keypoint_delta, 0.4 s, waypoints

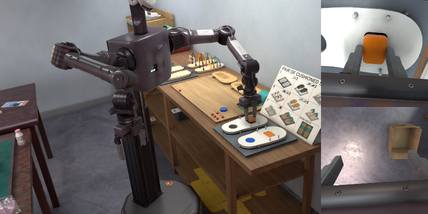R -194 688 1124, 0 100 0, 64 0 77, 110. L 384 891 1661, 1 100 -1, 94 -1 35, 38. Base. Camera 953, -5 42 91, 99 13 0

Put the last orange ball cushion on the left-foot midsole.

R500500500500500499500500499 L501503499495501501503501503 B500500500
